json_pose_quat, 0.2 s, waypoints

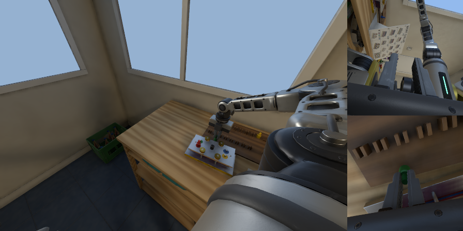R 291 -561 832, 0 0 -100, -99 -17 0, 10. L 302 102 1001, -32 -95 0, -1 0 100, 25. Base. Camera 105 -58 1327, 60 -54 -59, -67 -75 0
{"right": {"position": [0.291, -0.561, 0.832], "rotation": [0.000, -0.763, 0.646, 0.002], "gripper": 0.010}, "left": {"position": [0.302, 0.102, 1.001], "rotation": [0.699, 0.697, -0.116, -0.111], "gripper": 0.025}, "base": [0.000, 0.000, 0.000]}

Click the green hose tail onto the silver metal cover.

{"right": {"position": [0.294, -0.552, 0.873], "rotation": [0.000, -0.763, 0.646, 0.001], "gripper": 0.000}}
